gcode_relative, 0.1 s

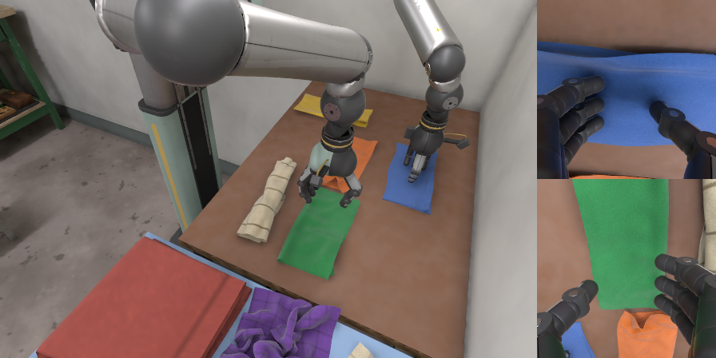R 458 -184 904, 1 -1 -100, -100 -1 -1, 56, tips 0 -38 145, 23 36 147, 0 36 146, -23 36 146. L 624 93 819, 1 1 -100, 2 -100 -1, 44, tips 0 32 145, 23 -30 147, 0 -30 147, -23 -30 146. Base. Camera 565 -669 1429, -33 63 -70, 89 45 -2

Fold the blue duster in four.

G4 P0
